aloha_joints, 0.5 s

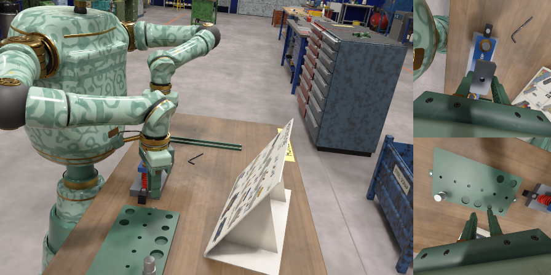R joints 92 55 -97 107 117 -99 38, 442 -274 164, 0 0 -100, -70 71 0, 23. L joints 101 20 -102 127 117 -94 59, 297 44 183, 0 0 -100, 96 27 0, 40. Torso joints 420. Base. Camera 786 -957 663, -28 87 -42, 94 34 9
[1.758, 0.352, -1.788, 2.210, 2.047, -1.633, 1.037, 0.36, 1.607, 0.966, -1.687, 1.874, 2.048, -1.736, 0.669, 0.21, 0.420, 0.000, 0.000, 0.000]

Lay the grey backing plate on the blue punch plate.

[1.620, 0.188, -1.819, 2.043, 1.920, -1.613, 1.049, 0.27, 1.604, 0.968, -1.687, 1.875, 2.046, -1.734, 0.667, 0.21, 0.421, 0.000, 0.000, 0.000]
